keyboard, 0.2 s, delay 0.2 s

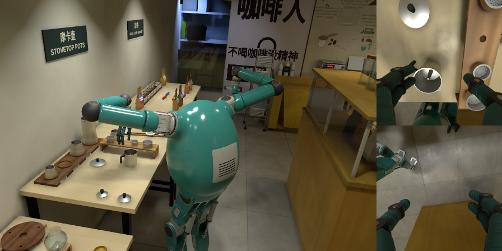R 351 626 1885, 1 100 -1, 27 0 96, 100, tips 0 -60 145, 12 58 146, -12 58 147. L -331 737 1497, -2 100 -3, 25 4 97, 83, tips 0 51 145, 12 -49 147, -12 -49 147. Base. Camera 1734, 2 39 92, 100 -5 0

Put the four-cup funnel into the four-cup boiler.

L> d38 f5 w25 q3
